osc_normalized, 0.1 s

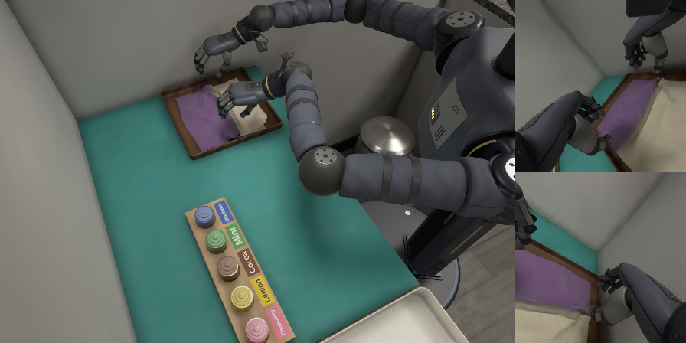R 724 -247 95, 32 13 -94, 87 36 34, 37, tips 15 21 125, 21 73 125, 4 73 126, -13 74 122, -27 75 110. L 628 -94 96, 34 2 -94, -94 -6 -34, 38, tips 15 -20 124, 21 -73 125, 4 -73 125, -12 -74 122, -28 -76 110. Base. Camera 482 622 837, 6 -57 -82, -99 -12 0

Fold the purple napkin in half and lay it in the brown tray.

[-0.028, -0.016, 0.099, 0.000, 0.000, 0.000, 0.07, 0.000, 0.009, 0.000, 0.000, -0.007, 0.000, 0.000, -0.007, 0.000, 0.000, -0.008, 0.000, 0.000, -0.007, 0.000, -0.025, -0.015, 0.098, 0.000, 0.000, 0.000, 0.05, 0.000, 0.000, 0.000, 0.000, 0.000, 0.000, 0.000, 0.000, 0.000, 0.000, 0.000, 0.000, 0.000, 0.000, 0.000, 0.000, 0.000, 0.000]
